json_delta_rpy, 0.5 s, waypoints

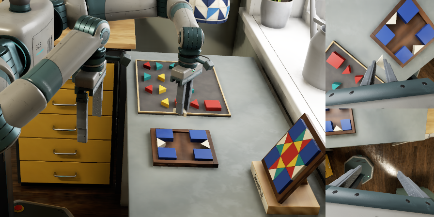R 381 -353 227, 0 0 -100, 0 -100 0, 128. L 586 87 75, -1 0 -100, -42 -91 0, 27. Camera 706 -1547 967, -10 87 -48, 98 16 8

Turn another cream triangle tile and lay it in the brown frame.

{"right": {"position": {"x": 0.0, "y": 0.2, "z": 0.3}, "rotation": {"roll": 0.1, "pitch": -0.1, "yaw": 0.0}}, "left": {"position": {"x": 32.2, "y": -165.6, "z": -9.4}, "rotation": {"roll": -0.4, "pitch": -0.4, "yaw": 27.8}, "grip": 0.17}}
